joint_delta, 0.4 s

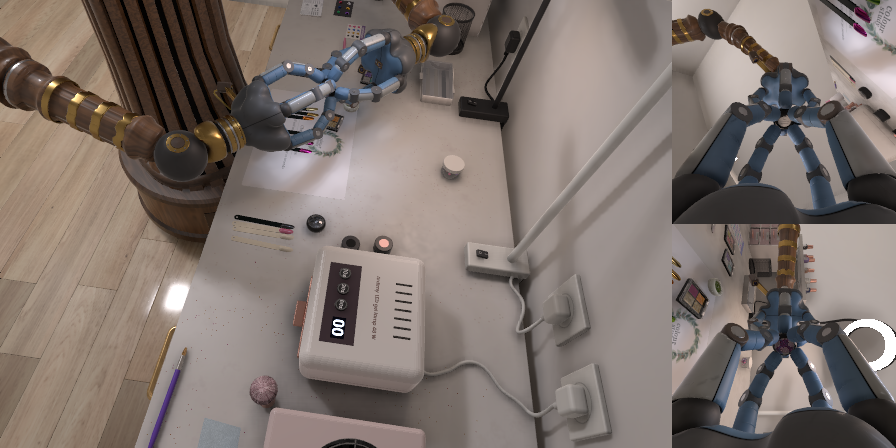R joints 54 37 -92 80 134 -59 -57, 634 36 910, 1 100 1, 71 -1 71, 27, tips 0 -24 178, 24 -4 178, 5 22 178, -21 4 176. L joints 60 28 -76 78 118 -78 -93, 632 68 910, 0 -100 0, -2 0 -100, 23, tips 0 21 178, 21 0 178, 0 -21 179, -21 0 178. Torso joints 391. Camera 1131 -360 1442, -40 38 -84, 61 79 7

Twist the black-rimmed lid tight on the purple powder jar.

R491497501503496509502485t500526484i463504475m495464475r533496478 L493496499504496508502484t500496499i494500497m500507497r506500497
